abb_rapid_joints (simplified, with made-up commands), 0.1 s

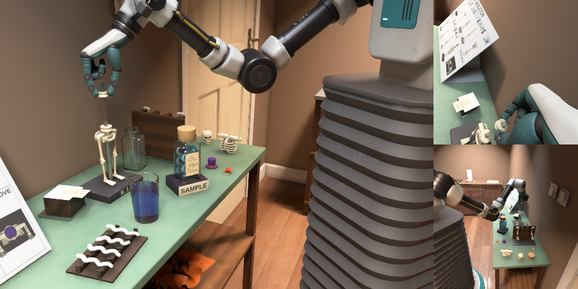R joints 44 13 84 15 -88 6, 631 -303 248, 3 11 -99, 100 -7 2, 8, tips 15 30 124, 15 62 126, 7 44 68, -10 41 60, -22 40 55. Torso joints 359. Base. Camera 767 552 427, -42 -84 -34, -90 44 2
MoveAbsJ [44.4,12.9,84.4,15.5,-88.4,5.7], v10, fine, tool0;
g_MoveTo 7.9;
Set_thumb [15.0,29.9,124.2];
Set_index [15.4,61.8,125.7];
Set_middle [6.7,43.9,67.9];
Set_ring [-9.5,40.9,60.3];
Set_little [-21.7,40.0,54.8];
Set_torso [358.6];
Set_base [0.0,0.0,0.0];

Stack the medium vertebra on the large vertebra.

MoveAbsJ [42.0,18.1,83.4,29.1,-83.9,9.9], v600, fine, tool0;
g_MoveTo 0.0;
Set_thumb [15.8,35.7,123.2];
Set_index [16.4,57.3,124.5];
Set_middle [6.7,44.0,67.3];
Set_ring [-10.5,41.9,59.3];
Set_little [-20.7,40.0,53.8];
Set_base [0.1,0.0,0.0];
